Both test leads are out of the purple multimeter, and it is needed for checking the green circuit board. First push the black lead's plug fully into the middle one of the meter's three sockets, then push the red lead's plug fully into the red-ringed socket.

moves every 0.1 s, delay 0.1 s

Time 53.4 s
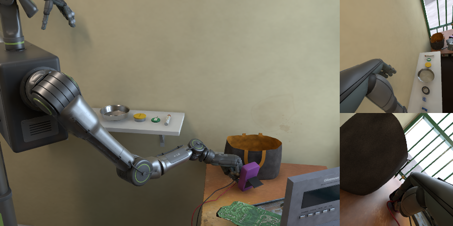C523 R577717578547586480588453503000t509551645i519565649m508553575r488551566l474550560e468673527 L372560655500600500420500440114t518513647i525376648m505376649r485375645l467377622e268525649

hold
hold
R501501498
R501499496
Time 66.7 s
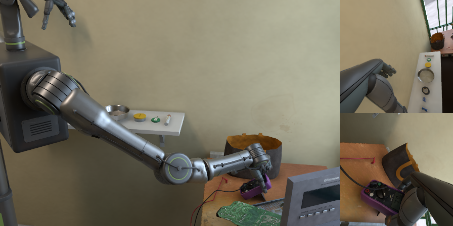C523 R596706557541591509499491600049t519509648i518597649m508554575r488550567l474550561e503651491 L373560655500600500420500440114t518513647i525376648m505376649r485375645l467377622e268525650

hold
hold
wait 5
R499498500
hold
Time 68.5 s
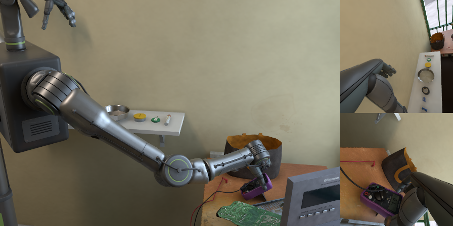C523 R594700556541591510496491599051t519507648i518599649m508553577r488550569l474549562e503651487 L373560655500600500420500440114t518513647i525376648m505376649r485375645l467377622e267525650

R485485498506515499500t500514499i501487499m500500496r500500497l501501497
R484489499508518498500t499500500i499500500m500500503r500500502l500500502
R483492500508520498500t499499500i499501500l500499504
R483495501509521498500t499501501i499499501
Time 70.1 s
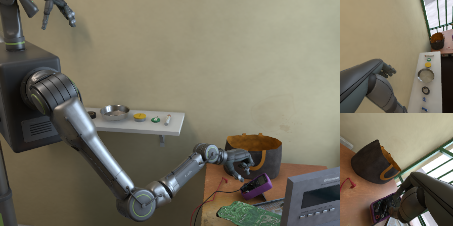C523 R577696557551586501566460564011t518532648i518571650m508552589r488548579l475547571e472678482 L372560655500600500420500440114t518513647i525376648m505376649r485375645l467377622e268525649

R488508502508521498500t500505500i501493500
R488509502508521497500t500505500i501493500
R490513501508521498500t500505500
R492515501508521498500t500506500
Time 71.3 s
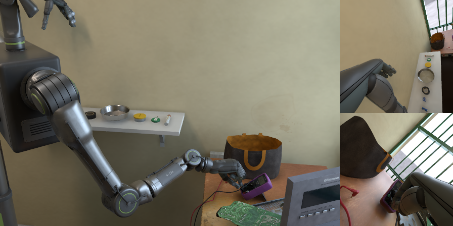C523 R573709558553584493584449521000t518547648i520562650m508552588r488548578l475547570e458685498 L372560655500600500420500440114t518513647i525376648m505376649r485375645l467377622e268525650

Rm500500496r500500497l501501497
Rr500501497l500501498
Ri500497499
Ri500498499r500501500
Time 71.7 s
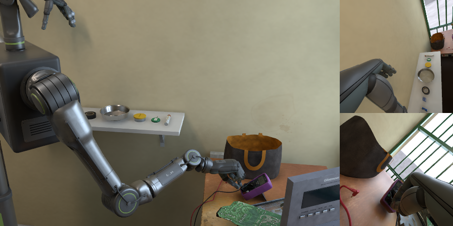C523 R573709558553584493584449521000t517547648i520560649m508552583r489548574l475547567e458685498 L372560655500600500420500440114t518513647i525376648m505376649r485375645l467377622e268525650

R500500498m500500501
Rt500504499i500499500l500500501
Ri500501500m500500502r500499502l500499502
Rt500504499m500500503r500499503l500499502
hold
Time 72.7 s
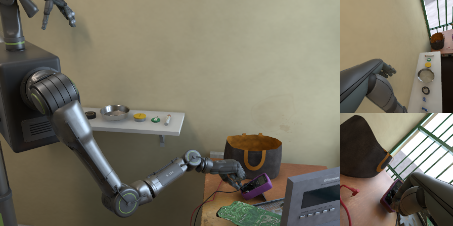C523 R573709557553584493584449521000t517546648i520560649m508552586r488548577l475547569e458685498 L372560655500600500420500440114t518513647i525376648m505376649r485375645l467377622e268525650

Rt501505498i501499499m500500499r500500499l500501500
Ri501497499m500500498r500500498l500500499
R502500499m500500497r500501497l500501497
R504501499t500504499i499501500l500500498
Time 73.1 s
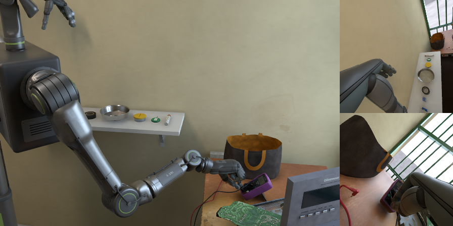C523 R573709557553584493584449521000t517546648i521559649m508552585r488548576l475547569e458685498 L372560655500600500420500440114t518513647i525376648m505376649r485375645l467377622e268525650

R506502499r500500499
R505504499i500501500r500500501l501500501
R505506499t500504499m500500501
R504508498t501508497i501495498
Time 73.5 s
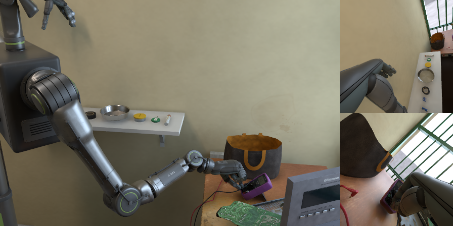C523 R574710557553584493584449521000t517546648i520559649m508552584r488548574l474547567e459685498 L372560655500600500420500440114t518513647i525376648m505376649r485375645l467377622e268525650

R504510498t501510497i501495498m500500499r500500498l500500499
R505513497m500500497l500500498
R505513497i500495498r500500497
Ri500495498l500500498
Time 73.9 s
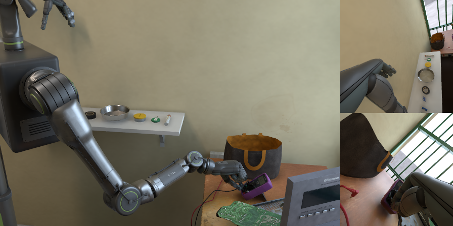C523 R575710558554584493583448521000t516546648i521557648m508552583r488548574l474547567e460684499 L372560655500600500420500440114t518513647i525376648m505376649r485375645l467377622e268525649

Rm500501499
R504512496t503510498i501495498r500501499
Rt504512498i501494498m500501498r500501498l501501499
Rt504512497m500500498l501501498
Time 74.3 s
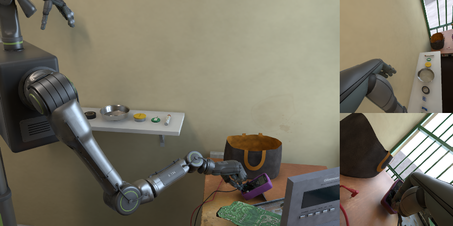C523 R575711558554584493583448521000t515546648i521557648m508552581r488549572l474547565e460684499 L371560655500600500420500440114t518513647i525376648m505376649r485375645l467377622e268524649

Rt504513496i501492497m500500497r500501498
hold
Rt504509498i501494498r500501498l500500499
R504513496r499500500
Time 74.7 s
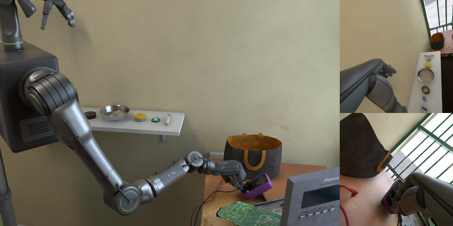C523 R575711558554584493583448521000t514548648i520557648m508553578r488550570l475548563e460684499 L371560655500600500420500440114t518513647i525376648m505376649r485375645l467377622e268524649

R504515496t505509498m500500501r500500501l500500501
R504517496
R505518496
Rm500500502
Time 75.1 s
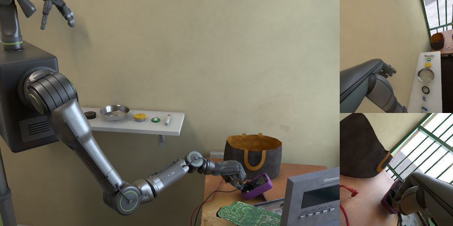C523 R575711558554584493583448521000t514549648i520558649m508553579r488550571l474548564e460684499 L371560655500600500420500440114t518513647i525376648m505376649r485375645l467377622e268524649

hold
hold
R502507497500501501500
R498497499r500499501l501499501
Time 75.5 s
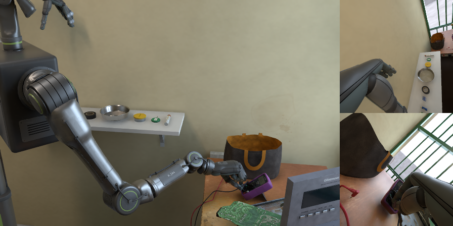C523 R575711558554584493583448521000t513549648i520559649m508553580r488550571l474548564e460684499 L371560655500600500420500440114t518513647i525376648m505376649r485375645l467377622e268524648

R492489500500499502500t505503499i500498499m500499502r500499502l500500502
R487481503500497504500t505495500i499507501m500499505r499500504l500500502
R480472508499494508500t505491500i498517502m500500507r499500504l500499502
R476466516499491513500t504492500i498515501m500500506r500501504l500500502
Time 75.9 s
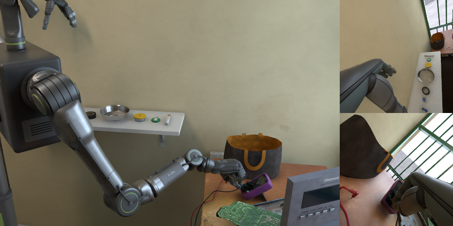C523 R573708558552585494584450522000t514545648i520559649m508552584r488549574l474548566e459685498 L373560655499600500420500440114t518513647i525376648m505376649r485375645l467377622e268524649

R477470525498488517500r500500502l500500502 L496499498
R482479533498487519500t500497500r500500502l500500502
R489491539498486521500l500500502
R494500542498486521500r500499501
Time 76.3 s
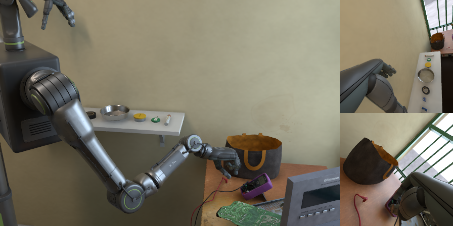C523 R565700566538593497588465533006t517539648i518573650m508552589r488549577l474548569e463683500 L372560655500600500420500440114t518513647i525376648m505376649r485375645l467377622e268525650

R496509540498487520500r500499501l501500501 L500500498
R497515535499489517500
R498520525499491513500r500499501l501499501
R500521516500494509500
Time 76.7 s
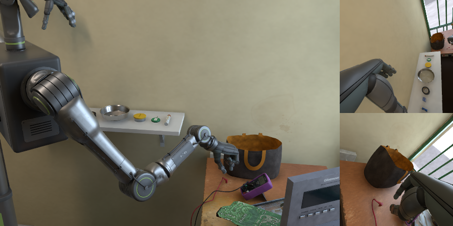C523 R563703579518598498588485545006t518538648i518573650m508552589r488548578l474547570e472677508 L373560655500600500420500440114t518513647i525376648m505376649r485375645l467377622e268525649

R500516507
hold
hold
R500501499
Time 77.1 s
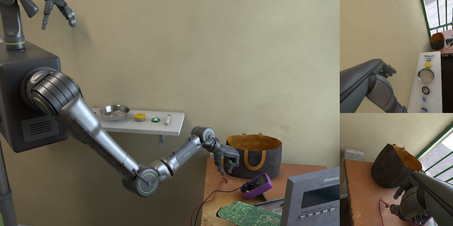C523 R563708582512599498587490549006t518538648i518573650m508552589r488548579l474547571e474674511 L372560655500600500420500440114t518513647i525376648m505376649r485375645l467377622e268525650

hold
hold
R500506499
R500513498
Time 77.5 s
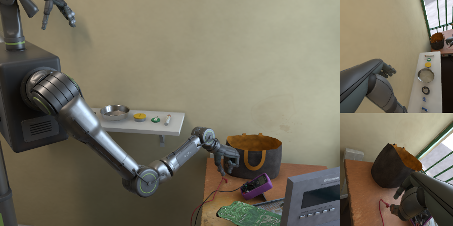C523 R563708582512599498587490549006t518538648i518573650m508552589r488548579l474547571e474674511 L372560655500600500420500440114t518513647i525376648m505376649r485375645l467377622e267525650

R500519498501501500500
R501521498
R501519498
R501515499
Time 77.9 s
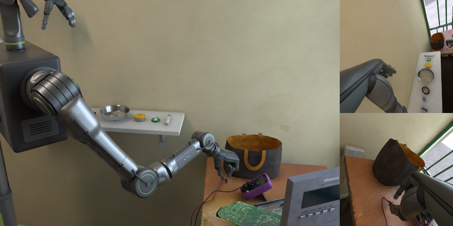C523 R563714582512599499587490548006t518538648i518573650m508552589r488548579l474547571e473675511 L372560655500600500420500440114t518513647i525376648m505376649r485375645l467377622e268525650

R501510499
hold
hold
hold
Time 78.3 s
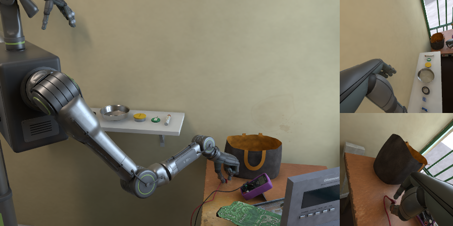C523 R564718582512599499587490548006t518538648i518573650m508552589r488548579l474547571e473675511 L372560655500600500420500440114t518513647i525376648m505376649r485375645l467377622e268525650

hold
Rt500503500i500496500
Rt500504500i500494500
Rt500504500i501494500
Rt500504500i501493500
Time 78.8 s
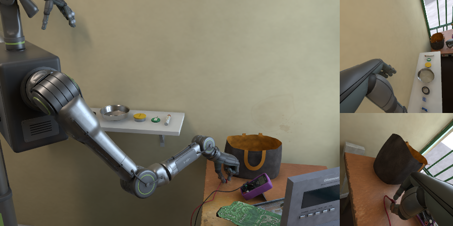C523 R564718582512599499587490548003t518540648i519570650m508552589r488548579l474547571e473675511 L372560655500600500420500440114t518513647i525376648m505376649r485375645l467377622e268525650

Rt500504500i501494500
Rt500499500i500496499
Rt501506498i501492497m500500499r500500499l500500499
Rt502514495i503486494m500500496r500500496l501500497
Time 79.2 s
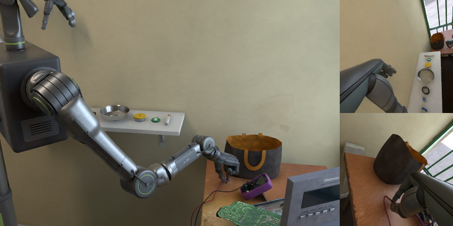C523 R564718582512599499587490548000t518541648i519565650m508552589r488548579l474547571e473675511 L372560655500600500420500440114t518513647i525376648m505376649r485375645l467377622e268525650

Rt502521492i503482492
Rm500500496r500500496l501501497
Rt502520493i503482492m500500496r500500497l501501497
Ri504481492m500500496r500500497l501501497
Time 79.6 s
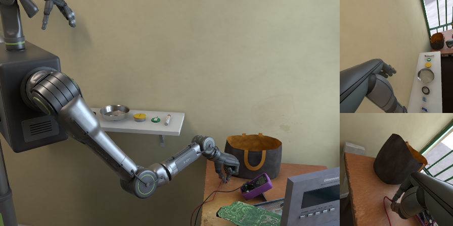C523 R564718582512599499587490548000t517544647i519564649m508552584r488548574l475547567e473675511 L372560655500600500420500440114t518513647i525376648m505376649r485375645l467377622e268525650

Rt503520493i504480492m500500496r500501497l500501497
Rm500500496r500501497l500500497
Ri499480491m500500496r500501497l500500497
Rt505515495i496483492m500500497r500501497l500501497
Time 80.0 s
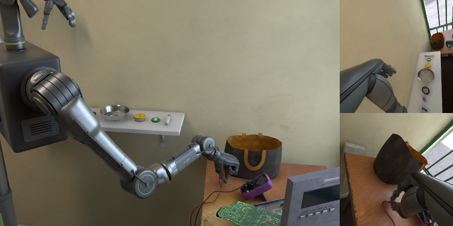C523 R564718582512599499587490548000t516546647i527562649m508552579r488548571l475548563e473675511 L372560655500600500420500440114t518513647i525376648m505376649r485375645l467377622e268525650

Rt506508498i493490496m500501497r500501497
Rt505504499i491495498
Rm500501498r499501498l500501499
Rt504508498i500490496m500501499r499502499
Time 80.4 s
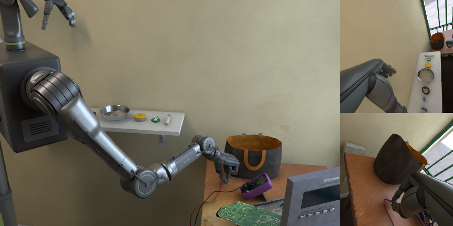C523 R564718582512599499587490548000t514545647i521563650m508553576r488549568l474549561e473675511 L372560655500600500420500440114t518513647i525376648m505376649r485375645l467377622e268525650

Rt503509497
Rt502507498i501492497
Rt501503499i501498499r500499500
Rt501500500i500501500m500499500
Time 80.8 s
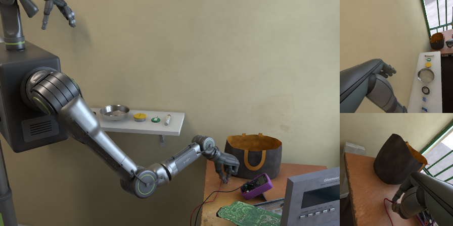C523 R564718582512599499587490548000t513543647i520563649m508554575r488551567l474550560e473675511 L372560655500600500420500440114t518513647i525376648m505376649r485375645l467377622e268525650

Ri500501500
Rt501499500i500501500
Rt501499500i500501500
Rt501497500i500503500
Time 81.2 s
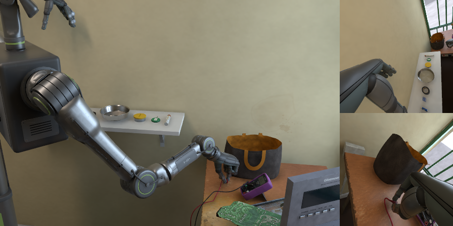C523 R564718582512599499587490548000t513542647i520565649m508553575r488550567l474550560e473675511 L372560655500600500420500440114t518513647i525376648m505376649r485375645l467377622e268525650

Rt501496500i500505500
Ri500504500m500500501r500500501l500499501
Rt502499500i499504500m500499506r500497503l501497503
Rt503501500m500499505r500498507l501498507
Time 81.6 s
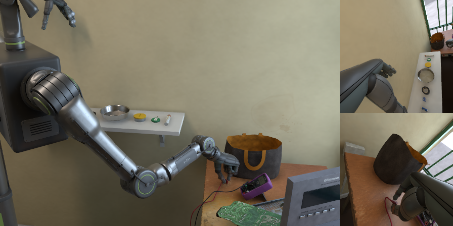C523 R564718582512599499587490548005t514538647i520569649m508553575r488550567l474549561e473675511 L372560655500600500420500440114t518513647i525376648m505376649r485375645l467377622e268525650

R499498499t503502500m500499509l501499505
R498498500i499498500m500500509r500500509l501499508
Rt501504501i500495500
hold
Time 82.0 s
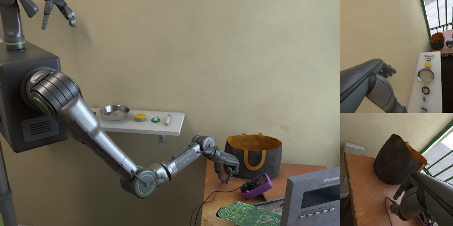C523 R563717582512599499587490548003t517540647i519570649m508551586r488547576l475547569e473676511 L372560655500600500420500440114t518513647i525376648m505376649r485375645l467377622e268525650

Rt501504500i501495500l500500501
Rt500505500i500495500
R500499499t500506500i501495500
Rt501505498i501495498r500500499l500500499
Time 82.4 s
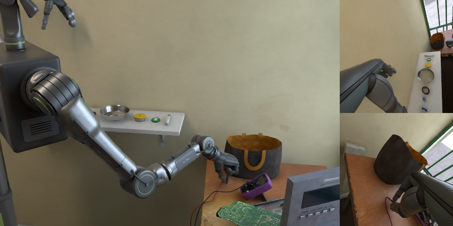C523 R563717582512599499587490548000t518544648i519566650m508552588r488547579l475546571e472676511 L372560655500600500420500440114t518513647i525376648m505376649r485375645l467377622e268525650

Rt501512495i502487494m500500497r500500497l501501497
Rt502520492i503480491m500500496r500500496
Rt502521492i504480491l501501497
Rm500500496r500500496l501500497
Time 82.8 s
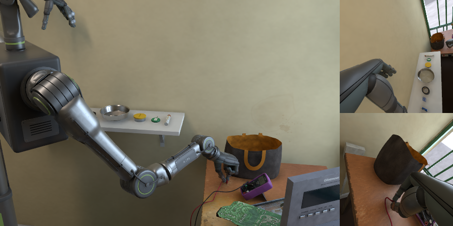C523 R563717582512599499587490548000t518545648i519564649m508552585r488547576l475547568e473676511 L372560655500600500420500440114t518513647i525376648m505376649r485375645l467377622e268525650

Rm500500496
Ri500480491m500500496r500500497l500500497
Rt505518493i499480491m500500496r500501497l500500497
hold
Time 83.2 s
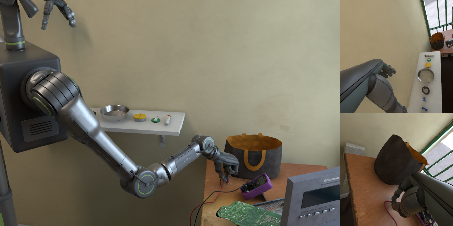C523 R563717582512599499587490548000t515547647i520564649m508552580r488547572l475547565e473676511 L372560655500600500420500440114t518513647i525376648m505376649r485375645l467377622e268525650

Rt507519493m500500496r500501497l500501497
hold
Rt506518493m500501497r500501497
Rt503509497i500489496m500501500r500500499
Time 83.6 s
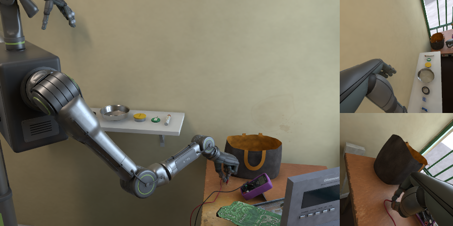C523 R563717582512599499587490548000t517547647i523564649m508552576r488548569l474548562e473676511 L372560655500600500420500440114t518513647i525376648m505376649r485375645l467377622e268525650

Rt499500500i499500500m500500502r500500501l500499501
Rt499500500i500501500
Rt500499500r500500502
Ri500500499r500500501
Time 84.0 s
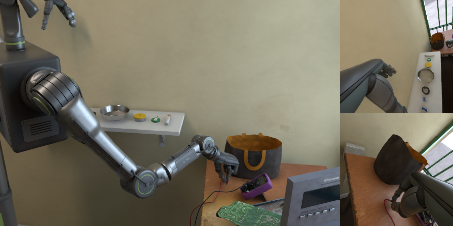C523 R563717582512599499587490548000t516545647i522566650m508552577r488548569l474547563e473676511 L372560655500600500420500440114t518513647i525376648m505376649r485375645l467377622e268525650

Rt500499499i500500499
Rt500497500i500502500
Rt500497500i500502500
Rt500498500
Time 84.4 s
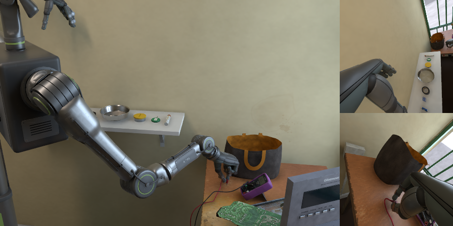C523 R563717582512599499587490548000t516543647i522567649m508552578r489548570l474547563e473676511 L372560655500600500420500440114t518513647i525376648m505376649r485375645l467377622e268525650

Rt501499500i499502500m500499505r500500502l500500503
R500499498t501497501i497505500m500500507r500499505l501500504
R501499497t501496501m500500507
Rm500500506r500500505
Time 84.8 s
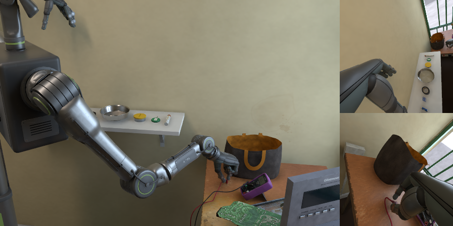C523 R563717582512599499587490548003t517541648i520571649m508552583r489548573l474547566e473676511 L372560655500600500420500440114t518513647i525376648m505376649r485375645l467377622e268525650

R501499497i499501500m500500503r499501504l500500502
Rm499500503r500500502
Ri499500500r500500502l500500502
Rr500500501l500500502
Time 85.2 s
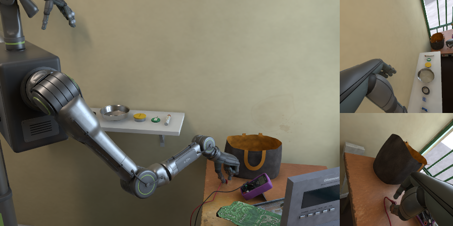C523 R564717582512599499587490548006t517538648i519573649m507552588r488548577l474547568e473675511 L372560655500600500420500440114t518513647i525376648m505376649r485375645l467377622e268525650

hold
hold
R500499497l501499501
R500499495
hold
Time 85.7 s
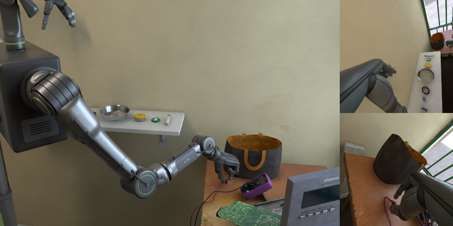C523 R564717582512599499587490548007t517538648i519573649m507552588r488548578l474547570e473675510 L372560655500600500420500440114t518513647i525376648m505376649r485375645l467377622e268525650

hold
hold
Rt500502500i500498500
Rt500505500i500495500
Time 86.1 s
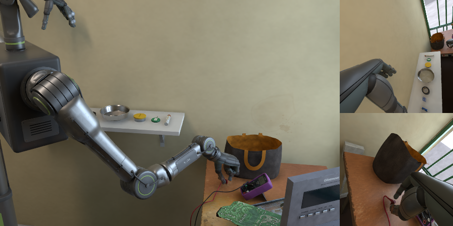C523 R564717581512599499587490548007t517538648i519573649m507552588r488548578l475546571e473676510 L372560655500600500420500440114t518513647i525376648m505376649r485375645l467377622e268525650

hold
Rt500505500i500495500
Rt501505500i501495500
Ri501495500
